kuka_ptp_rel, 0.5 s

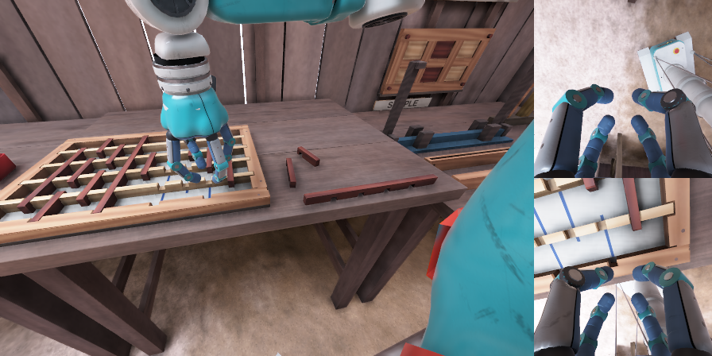R joints 65 47 -71 114 72 -89 -101, 396 -169 93, 4 -4 -100, -100 -1 -4, 32, tips 0 -23 123, 23 0 123, 0 22 123, -22 0 123. L joints 80 79 -73 120 -80 85 -7, 389 303 226, -1 0 -100, 41 -91 0, 31, tips 0 22 123, 22 0 123, 0 -22 123, -22 0 123. Torso joints 491. Base. Head -43 38. Camera 140 -59 278, 58 -54 -61, -68 -73 0

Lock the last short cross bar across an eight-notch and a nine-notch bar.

R: PTP_REL {A1 -10.23, A2 22.21, A3 2.41, A4 5.48, A5 2.36, A6 10.57, A7 -18.44}
R: GRIP(31.9)
L: GRIP(31.3)
